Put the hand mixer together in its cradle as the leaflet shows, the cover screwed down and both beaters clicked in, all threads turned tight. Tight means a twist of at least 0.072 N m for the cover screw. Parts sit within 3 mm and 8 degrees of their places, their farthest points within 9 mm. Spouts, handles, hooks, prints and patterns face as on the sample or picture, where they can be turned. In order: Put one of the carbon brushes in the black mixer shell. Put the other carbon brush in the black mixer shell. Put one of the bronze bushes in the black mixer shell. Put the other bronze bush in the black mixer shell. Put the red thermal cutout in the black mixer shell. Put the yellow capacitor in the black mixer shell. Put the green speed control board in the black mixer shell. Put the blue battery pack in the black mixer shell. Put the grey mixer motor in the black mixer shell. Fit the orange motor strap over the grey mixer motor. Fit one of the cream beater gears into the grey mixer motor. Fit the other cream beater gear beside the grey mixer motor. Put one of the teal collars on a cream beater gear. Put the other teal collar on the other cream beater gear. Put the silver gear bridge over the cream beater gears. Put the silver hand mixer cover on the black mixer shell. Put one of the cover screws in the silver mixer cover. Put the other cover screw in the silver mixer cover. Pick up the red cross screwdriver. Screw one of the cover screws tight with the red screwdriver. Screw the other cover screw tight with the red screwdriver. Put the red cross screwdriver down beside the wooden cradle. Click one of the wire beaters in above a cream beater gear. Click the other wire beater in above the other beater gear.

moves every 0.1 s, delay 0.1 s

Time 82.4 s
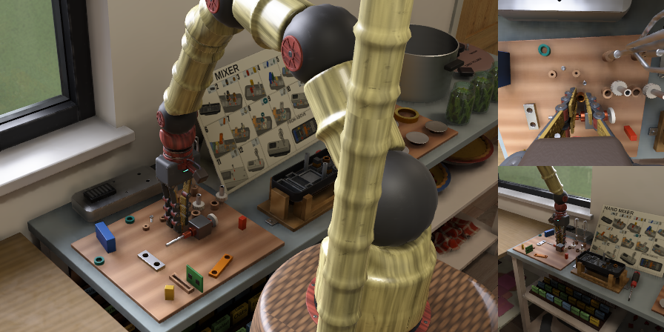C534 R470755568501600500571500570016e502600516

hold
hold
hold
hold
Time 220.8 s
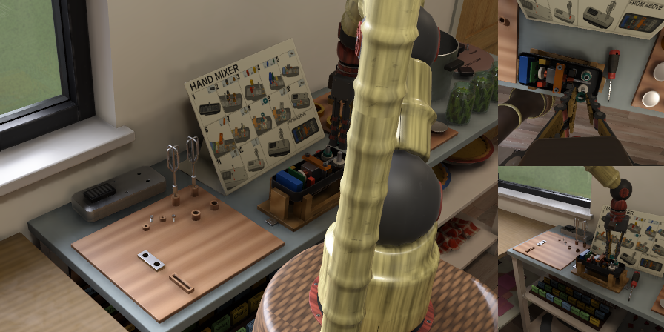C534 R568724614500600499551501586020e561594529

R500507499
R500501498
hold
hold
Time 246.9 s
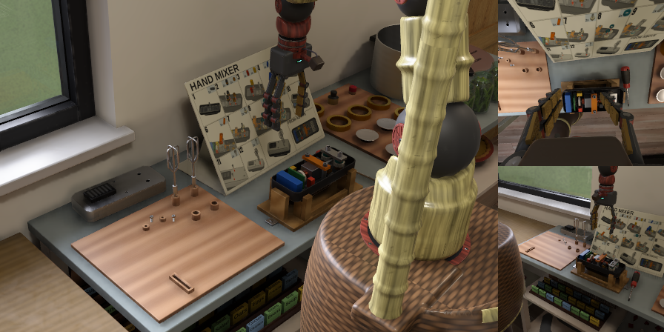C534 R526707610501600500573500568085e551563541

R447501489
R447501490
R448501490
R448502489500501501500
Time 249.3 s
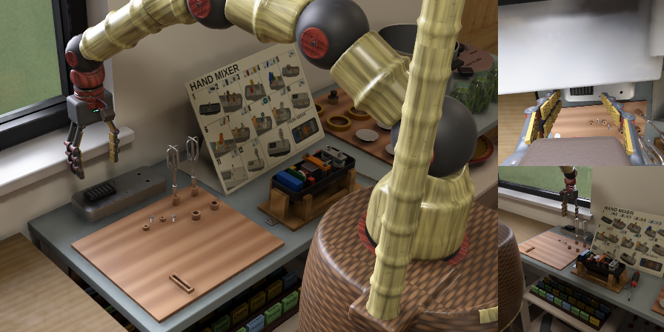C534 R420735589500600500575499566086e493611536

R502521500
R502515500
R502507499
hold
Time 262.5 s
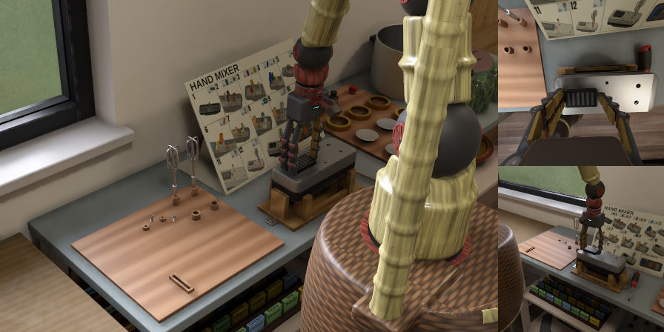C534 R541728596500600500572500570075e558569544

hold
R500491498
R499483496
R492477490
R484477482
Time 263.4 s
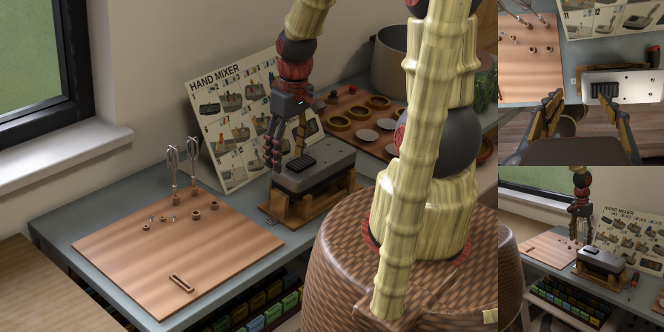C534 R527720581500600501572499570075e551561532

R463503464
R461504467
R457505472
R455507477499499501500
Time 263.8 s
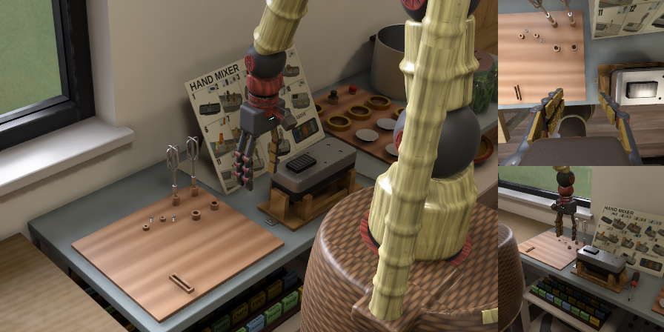C534 R511722567501600501572499570075e540561526

R452509485
R451511492
R451512501
R452512507
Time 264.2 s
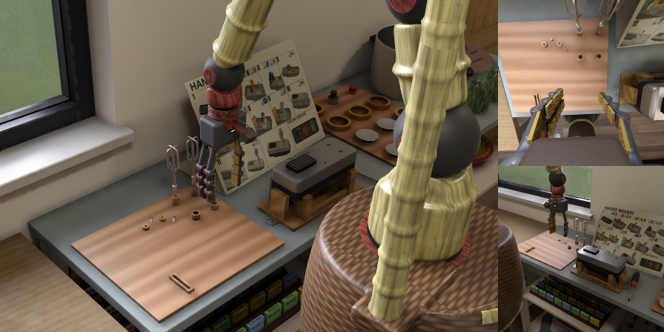C534 R490727562501600500571499570075e527568525

R453512513
R454513516
R454513518
R456513518
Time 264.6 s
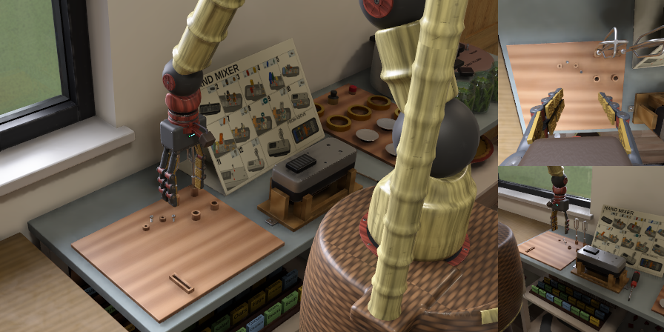C534 R469733568501600500571500570075e515579528

R460513516
R467515513
R478518509
R488519506
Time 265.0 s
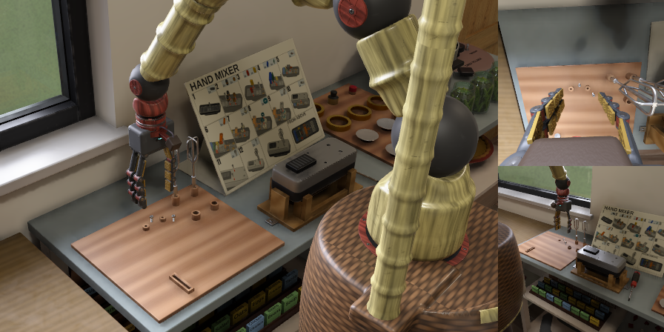C534 R454741573501600500571500570075e507590531

R497518503
R501514501
R501507500
R501501500
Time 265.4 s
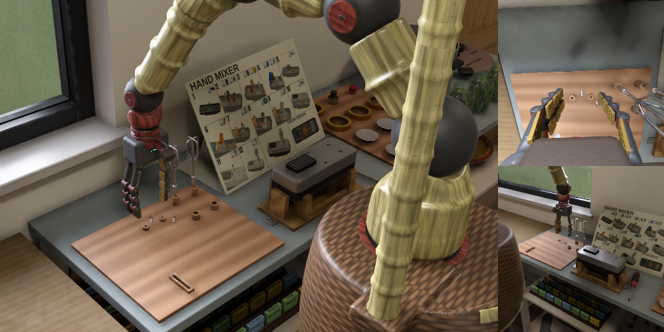C534 R452747574500600500571500570075e505596533

hold
hold
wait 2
R503498501
hold
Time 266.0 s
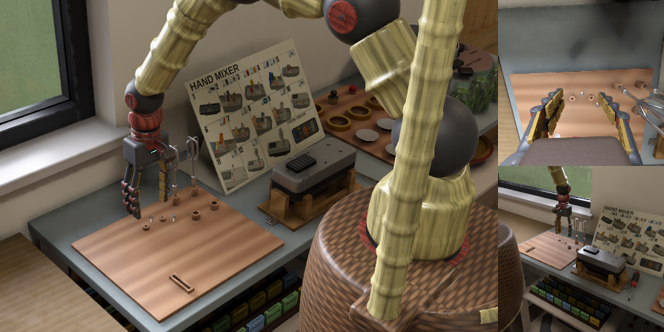C534 R452747574500600500571500570075e505596533

hold
hold
hold
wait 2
R501501500500500500460
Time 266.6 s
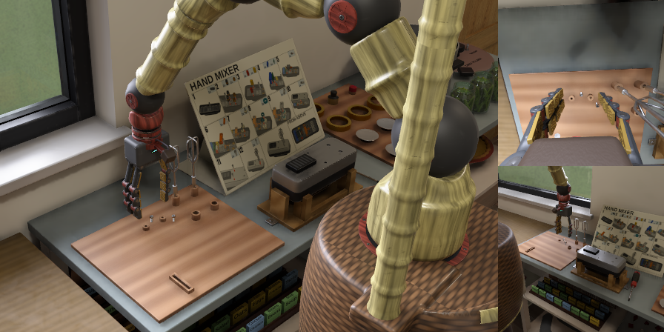C534 R453747574500600500571500570075e505595533

R501504501500500500460
R501506501500500500460
R502506501
R502506500
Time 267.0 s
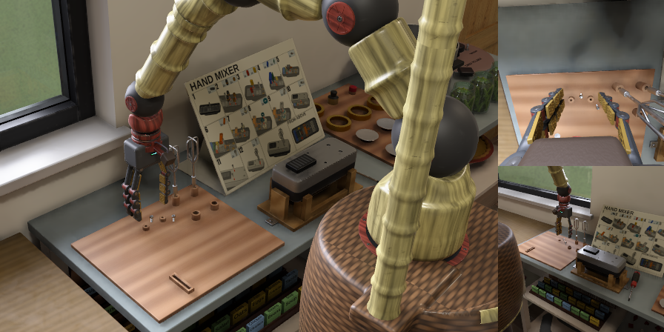C534 R453750575500600500571500570069e504598534

R501506500500500500460
R501507500500500500464
R501507500
R502504500
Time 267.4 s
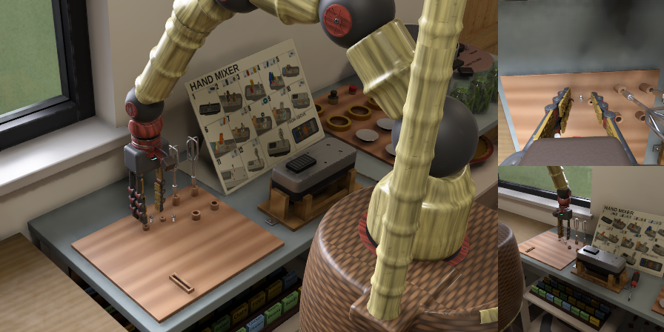C534 R452754575500600500571500570035e503601535

hold
R501498500
hold
hold
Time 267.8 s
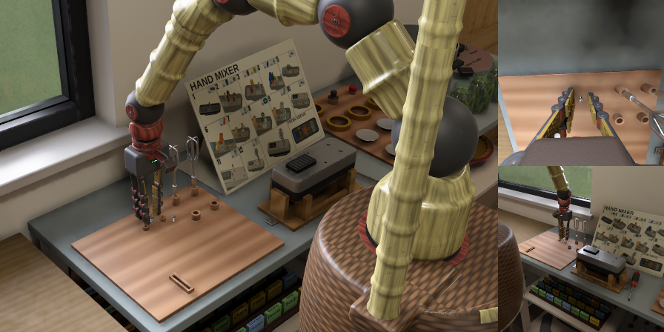C534 R453754575500600500571500570025e503601535

hold
R502498500500500500482
hold
hold
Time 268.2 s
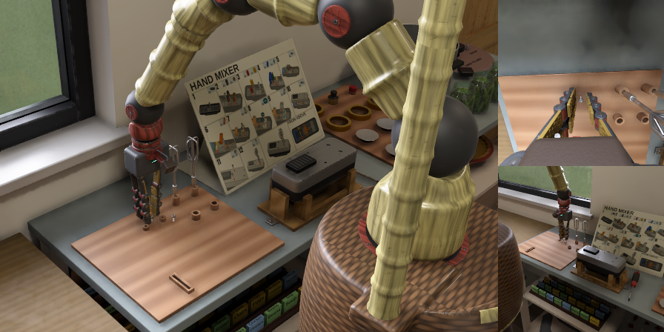C534 R453754575500600500571500570018e503601535

hold
hold
hold
R501498500500500501497
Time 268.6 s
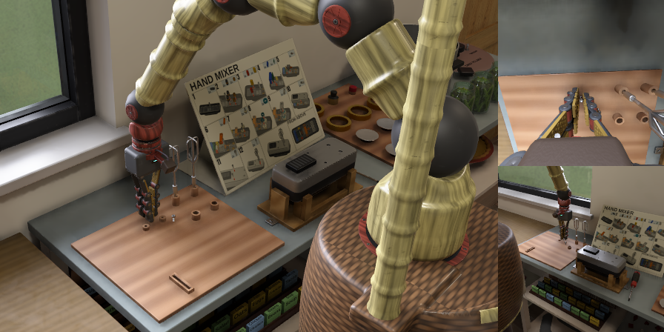C534 R453754575500600500571500570008e503601535

hold
R501498500500500500500
hold
hold
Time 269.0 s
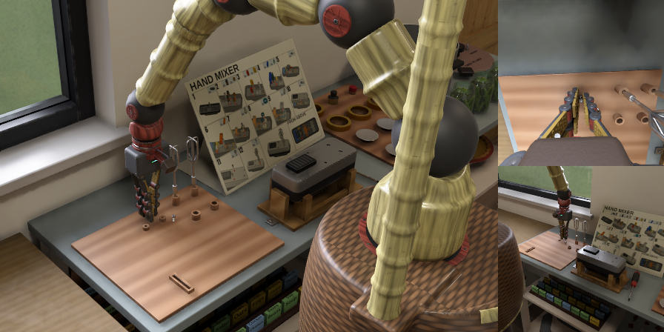C534 R452754575500600500571500570008e503601535

hold
hold
R502491499
R504483500
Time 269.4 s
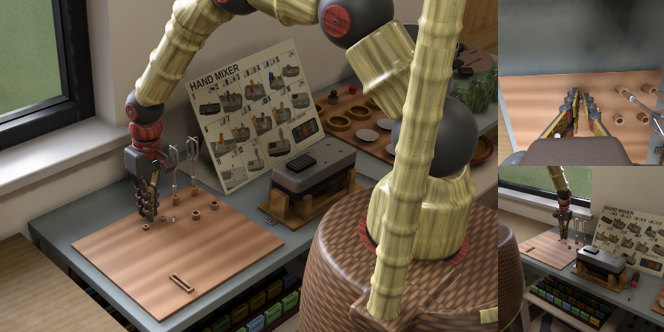C534 R453753575500600500571500570007e503600534

R511475501
R522472501
R534472502
R544476503
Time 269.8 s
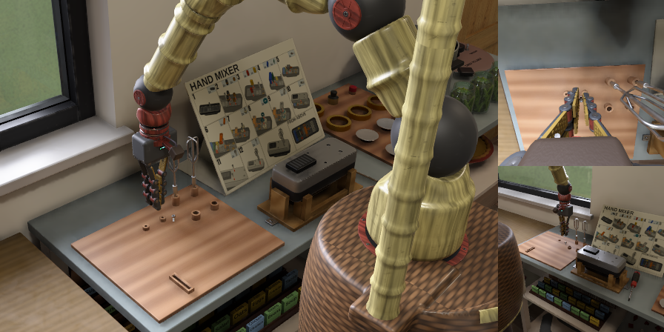C534 R461743575500600500571500570007e510589533

R549479504
R549479504
R548478504
R548479504
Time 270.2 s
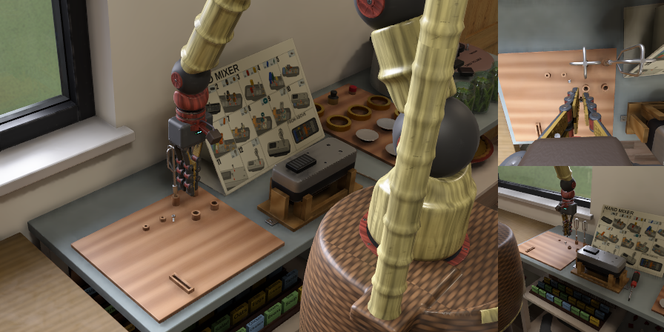C534 R479735577499600500571500570007e520580534

R548480508
R549482510
R548484514
R547485517
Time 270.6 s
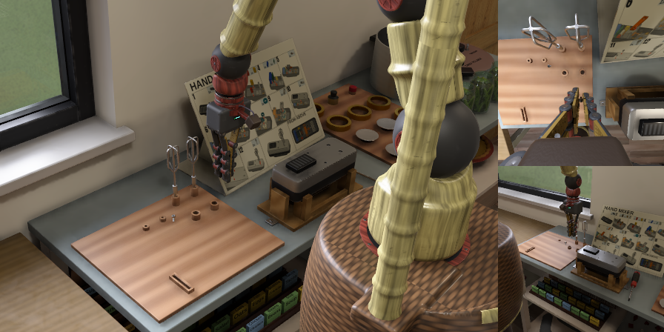C534 R502726582499600500571501570007e536569535

R546486521
R546488523
R544490526
R543491529
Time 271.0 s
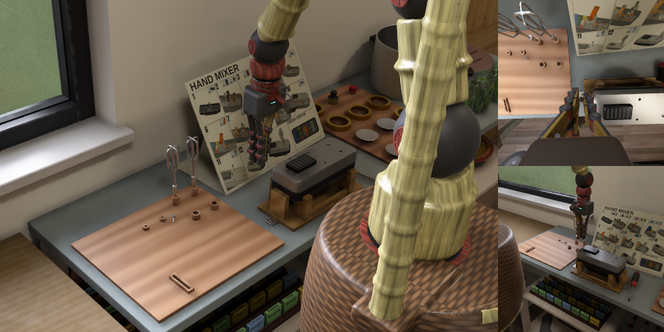C534 R521722593499600500571501570007e548566539

R542492531
R541493531
R538494528
R534495525
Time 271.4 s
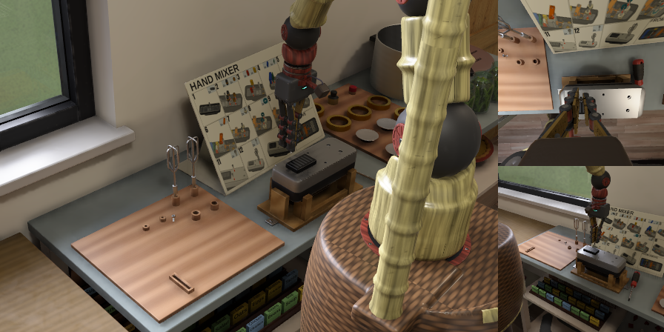C534 R538719606499600499571501570007e558567544

R525501518501501499500
R516508511
R507512505
R502511501
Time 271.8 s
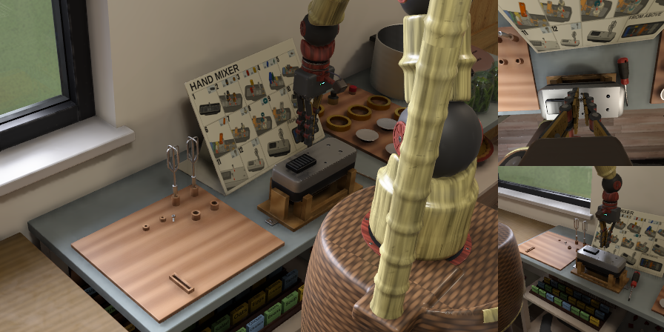C534 R546722613500600500572500569007e561571549

R500506499
hold
hold
hold
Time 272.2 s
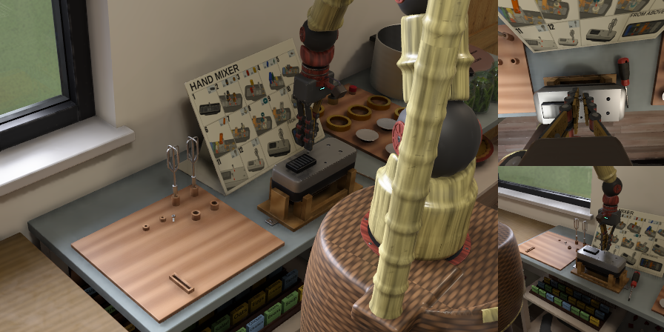C534 R546724613500600500572500569007e561572550

hold
R499499498
hold
hold
R500498498
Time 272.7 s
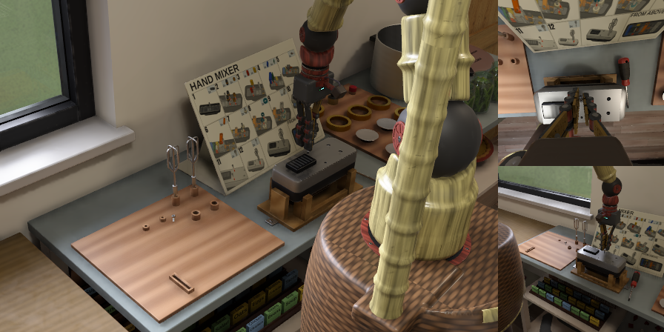C534 R546725612500600500572500569007e561572550

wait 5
R500499499
R500501499
R500503499
R500504498
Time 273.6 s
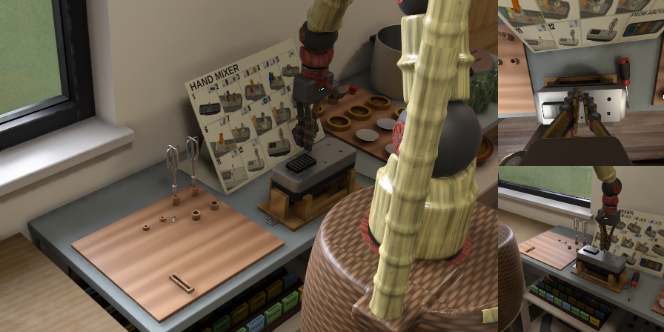C534 R546725613500600500572500569007e561573550

R500504498
R500504498
R500503498
hold
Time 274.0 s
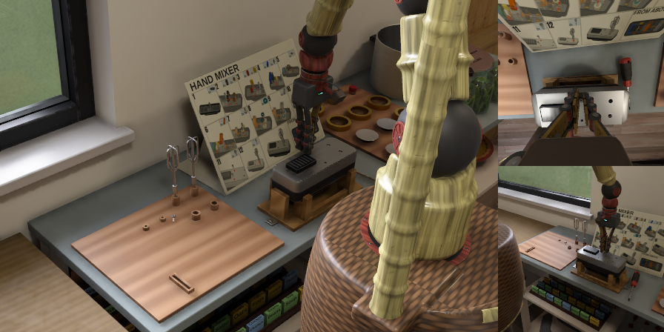C534 R545728613500600500572500569007e560574551

hold
R500498499500500500506
hold
hold
hold
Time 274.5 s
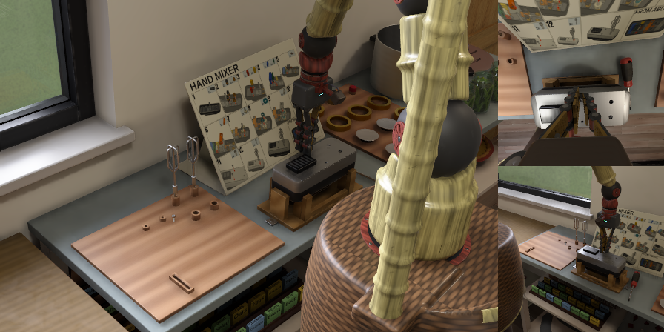C534 R545728612500600500572500569009e560574551

hold
hold
R499490498500499500500
R497483497500498500500
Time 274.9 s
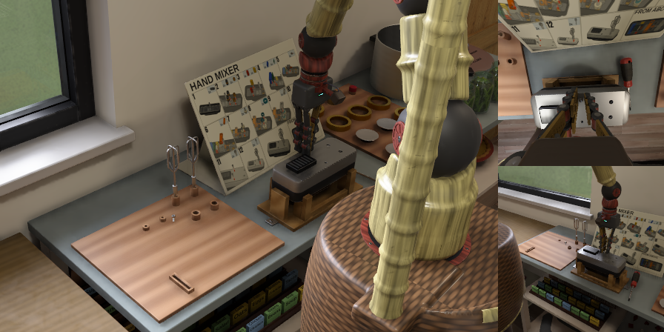C534 R545728612500600500572500570013e560574551

R488482493501493500500
R479487488500488500500
R471494485500484500500
R468499485500482500500
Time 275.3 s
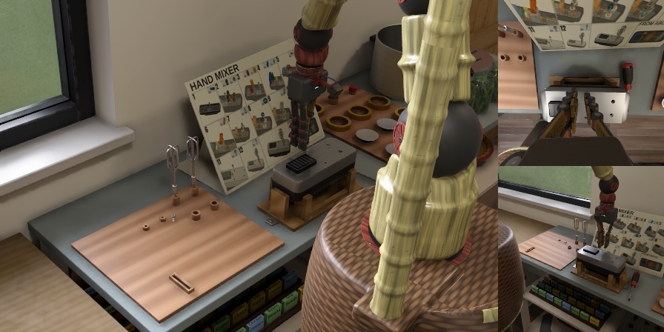C534 R539722609500600500562500578013e556570546

R467502483500481500500
R467501484500482500500
R468502483500482501500
R468502483500481501500
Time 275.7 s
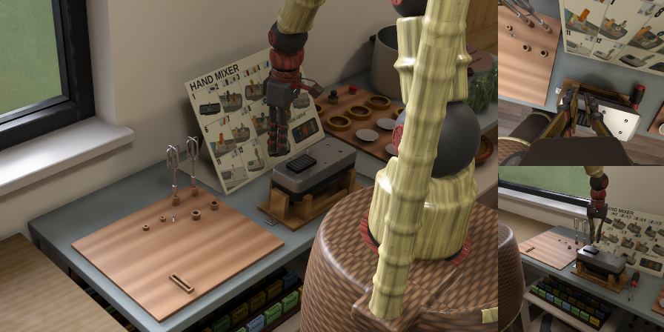C534 R525723603500600501539499592013e548570543

R468503483500481500500
R467503484500482500500
R467504484500482501500
R467505484500482501500
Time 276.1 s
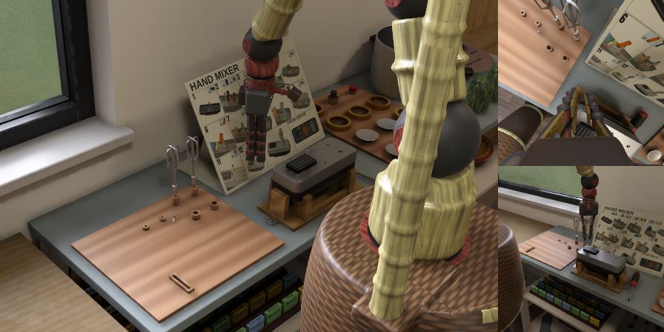C534 R513725596501600501515499599013e542571541

R468506484500481501500
R467507484500481500500
R467508484500482500500
R468509483500482501500
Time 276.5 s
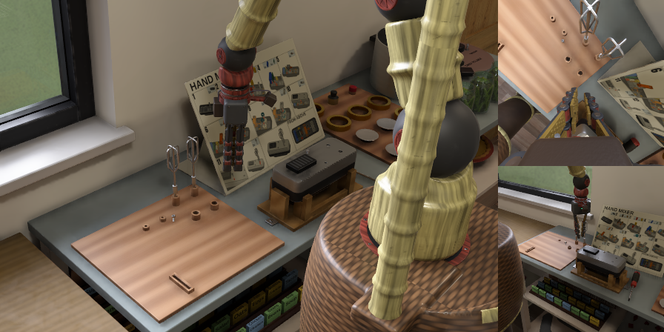C534 R496729589501600501483500599013e531575538

R468509484500482501500
R468510484500482501500
R468511484500481500500
R468511485500481500500
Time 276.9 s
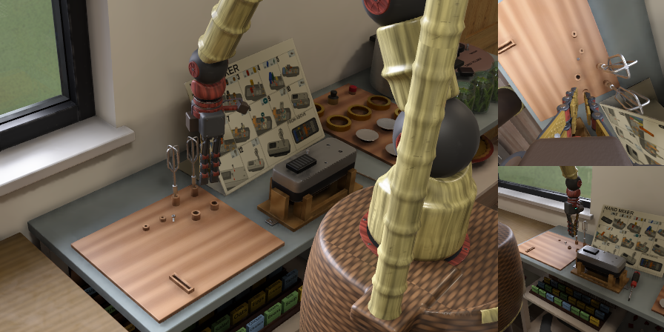C534 R482734582500600501457500591013e522579535

R469510485500482501500
R471511485500483501500
R477514488500486501500
R484518491500490501500
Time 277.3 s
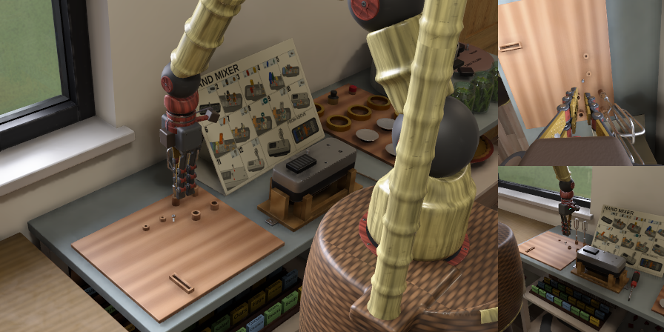C534 R469739575501600501435500576013e513585533

R492518496500495501500
R498515499
R501508500
hold
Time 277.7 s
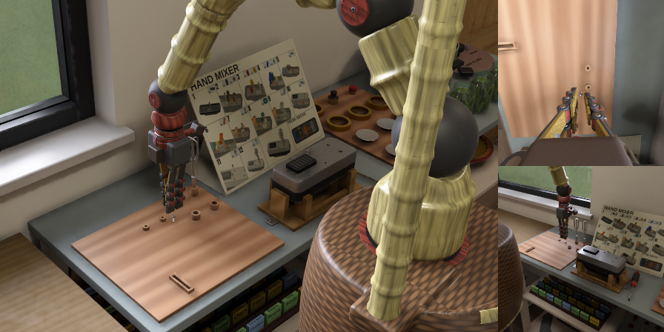C534 R465747573500600500430500572013e510591534

hold
hold
hold
hold
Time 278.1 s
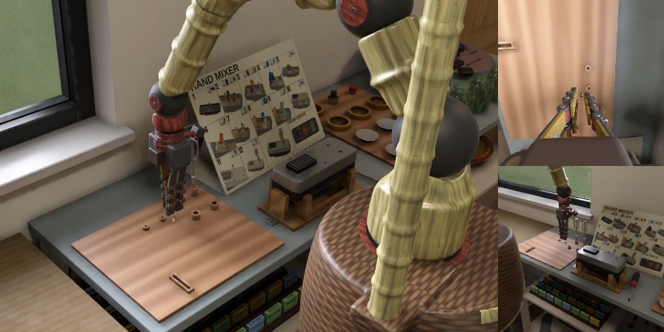C534 R465747573500600501430499572013e510591534

hold
R502498501
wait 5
R502499500
hold
hold
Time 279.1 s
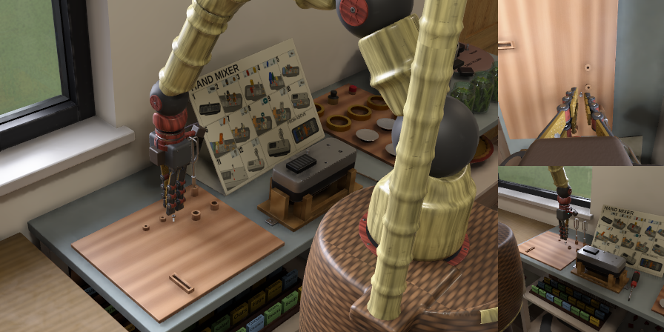C534 R466747574500600501430499572013e511591534

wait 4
R500503500500499500511
R500507499499499500500
R500511499499500500500
R501511500
